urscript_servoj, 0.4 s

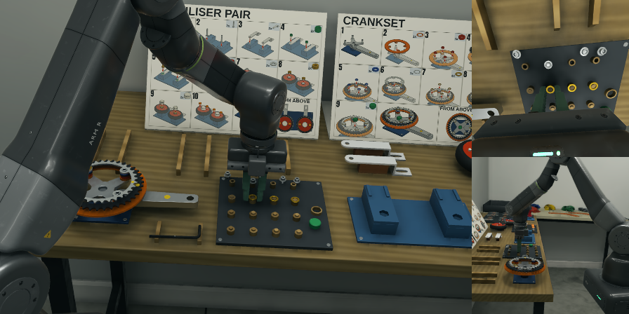R joints 39 50 79 0 50 -33, 443 -395 22, 0 0 -100, -12 -99 0, 16. Torso joints 478. Base. Camera -441 -231 737, 81 -11 -57, -10 -99 5
servoj([0.6822, 0.8758, 1.3842, 0.0036, 0.8801, -0.5691])
rq_move(217)
set_torso([0.478])
set_base([0.000, 0.000, 0.0000])

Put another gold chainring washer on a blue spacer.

servoj([0.6788, 0.8474, 1.3840, 0.0042, 0.9090, -0.5661])
rq_move(224)
set_base([0.000, 0.000, 0.0001])
